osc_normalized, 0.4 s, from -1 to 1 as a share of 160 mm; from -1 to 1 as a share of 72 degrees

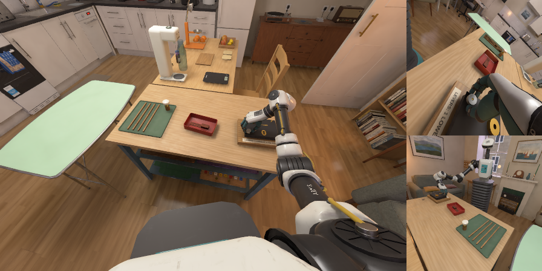R 531 -347 836, 0 0 -100, 32 95 0, 25, tips 15 27 124, 24 67 125, 6 66 125, -10 40 66, -22 39 60. Base. Head -9 50. Camera 90 -17 1424, 60 -9 -80, -15 -99 0

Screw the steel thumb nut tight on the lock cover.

[0.001, 0.003, -0.001, 0.000, -0.001, 0.122, 0.62, -0.002, 0.020, 0.000, -0.006, -0.011, -0.002, 0.000, -0.019, -0.004, 0.000, 0.000, 0.000, 0.000, 0.000, 0.000, 0.000, 0.000, 0.000, 0.000, 0.000]
